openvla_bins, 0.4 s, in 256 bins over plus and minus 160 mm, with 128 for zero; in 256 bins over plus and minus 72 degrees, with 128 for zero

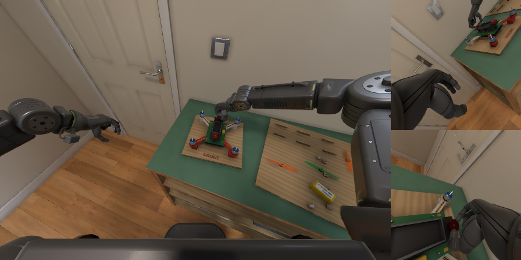R 123 -60 660, 1 66 75, -46 -67 59, 10, tips 12 23 90, 15 55 91, 6 37 56, -8 34 50, -17 34 45. L -315 21 491, 0 64 77, -50 67 -56, 32, tips 13 -17 104, 20 -62 105, 5 -62 105, -8 -34 55, -18 -32 50. Base. Head 0 50. Camera 562, 0 -64 -77

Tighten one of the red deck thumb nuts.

129 129 127 128 176 186 0 128 128 128 128 128 128 128 128 127 127 129 127 128 129 127 128 128 128 128 128 128 103 128 128 128 128 128 128 128 128 128 128 128 128 128 128 128 128 128 128 128 128
